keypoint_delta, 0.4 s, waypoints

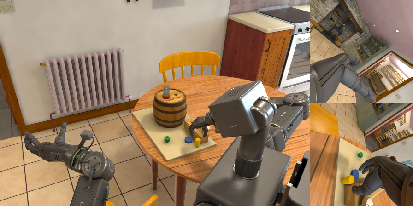R 220 854 1080, 7 97 25, -96 0 26, 43, tips 13 12 104, 20 67 106, 5 67 105, -8 34 55, -18 33 50. L -300 475 614, -43 -11 90, 90 -3 43, 81, tips 13 10 103, 18 -89 104, 3 -89 105, -11 -90 102, -24 -88 86. Base. Camera 949, 0 53 85, 100 0 0

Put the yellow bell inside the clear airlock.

R500532500489500503511500497t500506500i500494500m500495500r500501499l500500499 L500501499501499501501499501 B500500500
